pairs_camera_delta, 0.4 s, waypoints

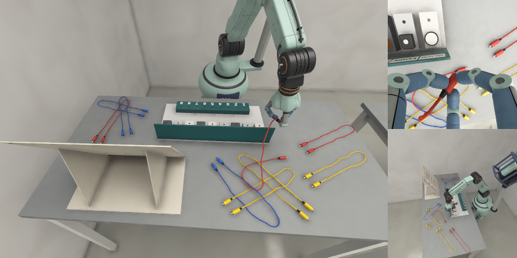R 334 -33 713, 17 62 77, 78 39 -49, 14, tips 0 -14 133, 14 7 141, -12 8 133. Base. Camera 688, -2 -67 -74

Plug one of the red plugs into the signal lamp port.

position x=-78 y=-49 z=+39 rotation rx=-7.1 ry=-13.9 rz=+12.8 grip=-14 thumb thumb_x=+0 thumb_y=+5 thumb_z=-3 index index_x=+2 index_y=+3 index_z=+1 middle middle_x=+6 middle_y=-7 middle_z=-5 | base forward=+0 left=+0 turn_left=+0.0
